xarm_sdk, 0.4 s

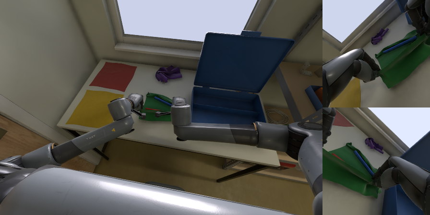R 515 8 866, 11 1 -99, 99 3 11, 0, tips 15 41 123, 24 48 124, 6 50 126, -13 47 121. L 501 194 866, 12 0 -99, -99 4 -12, 0, tips 14 -45 122, 24 -51 125, 6 -51 126, -13 -47 121. Base. Head 10 56. Camera 120 12 1475, 55 10 -83, 17 -99 0
right.set_servo_cartesian([515.4, 7.8, 865.9, 173.4, -0.3, 91.7])
right.set_gripper_position(0)
right.move_thumb(14.8, 41.4, 123.4)
right.move_index(23.6, 48.5, 124.3)
right.move_middle(5.6, 49.8, 125.7)
right.move_ring(-12.6, 47.2, 120.5)
left.set_servo_cartesian([500.8, 194.4, 866.0, -172.9, 0.2, -92.5])
left.set_gripper_position(0)
left.move_thumb(14.5, -44.5, 122.0)
left.move_index(23.8, -50.8, 124.9)
left.move_middle(5.6, -50.6, 126.4)
left.move_ring(-12.6, -47.5, 120.6)
base.move(0.0, 0.0, 0.0)
head.move(9.9, 56.0)

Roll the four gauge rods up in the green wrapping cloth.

right.set_servo_cartesian([487.0, 7.0, 869.3, 173.8, -0.2, 91.7])
right.move_thumb(20.1, 67.8, 111.4)
right.move_index(22.7, 32.3, 116.9)
right.move_middle(5.6, 40.1, 120.9)
right.move_ring(-12.1, 47.2, 120.5)
left.set_servo_cartesian([473.8, 193.7, 870.9, -174.5, 0.0, -91.8])
left.move_thumb(19.7, -65.9, 112.0)
left.move_index(22.8, -34.9, 117.8)
left.move_middle(5.6, -39.4, 120.2)
left.move_ring(-12.2, -48.1, 120.5)
